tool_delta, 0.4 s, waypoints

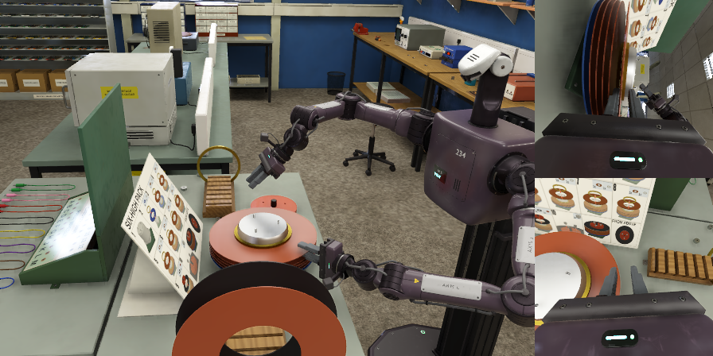R -41 665 1340, -69 72 -10, -27 -14 95, 24. L 117 749 1077, -76 7 64, -5 -100 4, 16. Base. Camera 1680, 1 44 90, 100 -2 0

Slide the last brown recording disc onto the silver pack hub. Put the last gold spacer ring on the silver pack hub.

R501578522469493471500 L525503414511500511499 B500500500
